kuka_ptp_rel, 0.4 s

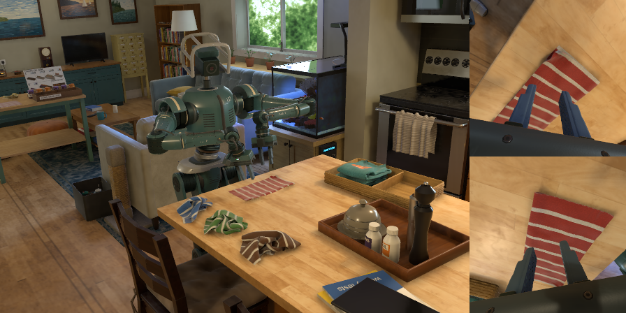R joints 84 40 -85 102 92 -74 -60, 469 -93 91, 5 32 -95, -85 -48 -21, 34. L joints 86 37 -89 129 71 -87 30, 375 87 88, 27 -7 -96, 85 48 20, 34. Torso joints 457. Base. Camera 1977 -1176 843, -78 53 -33, 57 82 -5

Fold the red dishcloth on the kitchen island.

R: PTP_REL {A1 1.51, A2 -11.54, A3 -0.29, A4 -16.23, A5 4.69, A6 -8.25, A7 -17.53}
L: PTP_REL {A1 -1.65, A2 -4.62, A3 2.25, A4 -3.81, A5 2.57, A6 -1.77, A7 14.19}
